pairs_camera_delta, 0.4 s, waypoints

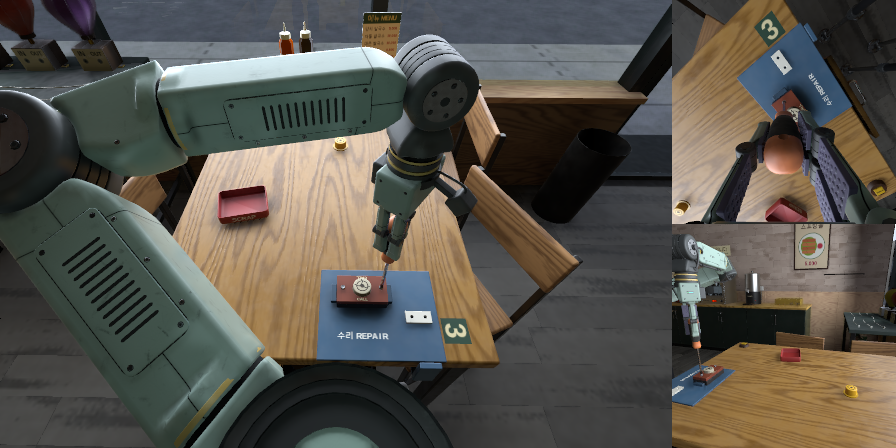R 93 21 496, 0 64 77, -63 60 -50, 31. Base. Head 0 50. Camera 597, 0 -64 -77

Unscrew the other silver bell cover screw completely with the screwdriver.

position x=+0 y=-2 z=+3 rotation rx=+0.0 ry=-35.2 rz=-41.9 grip=-9 | base forward=+0 left=+0 turn_left=+0.0
